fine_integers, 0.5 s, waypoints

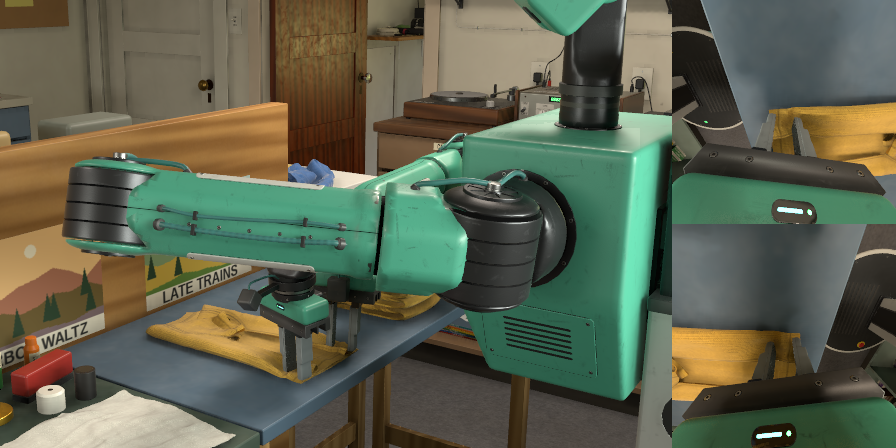R 449 -59 17, -1 8 -100, -96 -27 -2, 25. L 448 66 17, 1 -9 -100, 96 -28 3, 25. Base. Camera -310 1120 579, 53 -81 -25, -84 -55 1
44853,-5859,1655,-24585,18531,864,2543,44783,6628,1674,24512,18413,-730,2519,0,0,0

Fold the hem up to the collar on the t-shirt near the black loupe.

45408,-5677,1380,-24548,18486,819,1484,45384,6465,1398,24528,18389,-657,1474,1,10,2
